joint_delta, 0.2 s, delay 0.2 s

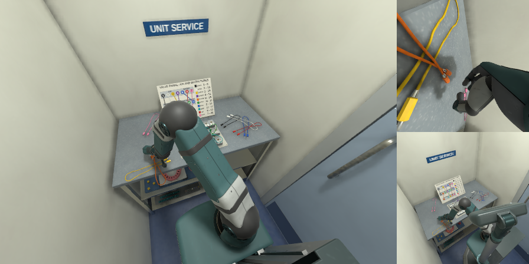R joints -28 39 119 -32 -58, 586 257 41, 66 -23 -72, 33 94 0, 11, tips 17 28 106, 17 66 108, 7 43 74. Torso joints 639. Base. Head -19 47. Camera 15 148 740, 65 -22 -73, -32 -95 0

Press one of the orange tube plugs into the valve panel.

R493543495461501500t500500500i500500500m500500500 B500500500
